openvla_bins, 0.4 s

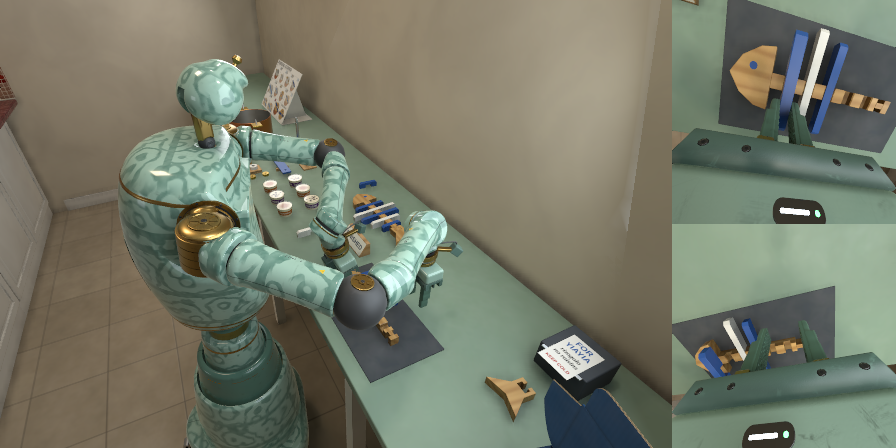R 204 180 992, 3 82 58, 42 51 -75, 40. L 36 153 1087, 27 72 64, 43 51 -75, 13. Base. Camera 829, -3 -82 -57

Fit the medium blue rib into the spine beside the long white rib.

128 128 128 128 128 128 93 128 138 133 128 128 128 0 128 128 128
